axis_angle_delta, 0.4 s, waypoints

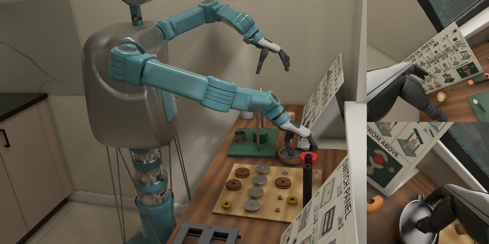R 597 -130 30, 0 0 -100, 95 -31 0, 48, tips 15 16 124, 24 78 125, 7 79 125. L 543 166 262, 0 0 -100, -100 -8 0, 96, tips 15 12 123, 24 -105 124, 6 -106 125. Base. Camera 380 -1303 680, -14 91 -39, 99 10 -12

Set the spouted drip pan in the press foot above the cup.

right position: 0.1 0.5 5.9; rotation: 0.00 0.00 1.00 25.2; gripper: 3.3; thumb: 0.1 1.7 -0.3; index: -0.1 -0.8 -0.1; middle: 0.0 -1.0 -0.2
left position: 0.0 0.0 0.0
base: 0.0 0.0 0.0
